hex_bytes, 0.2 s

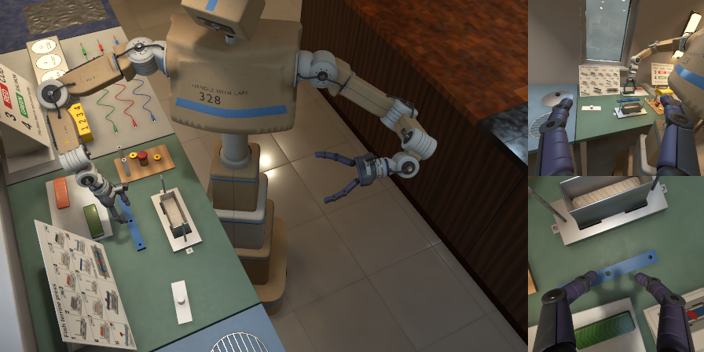R -451 1424 967, 35 94 3, 6 1 -100, 56, tips 0 -36 146, 0 36 147. L 205 1079 864, -99 14 -10, -13 -19 97, 126, tips 0 75 146, 0 -74 147. Base. Camera 1528, 2 78 62, 100 -3 0

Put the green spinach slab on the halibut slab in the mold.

65280B7DF692869B9D8EC800800800800800800802804804800800800000800800800800800800800800800
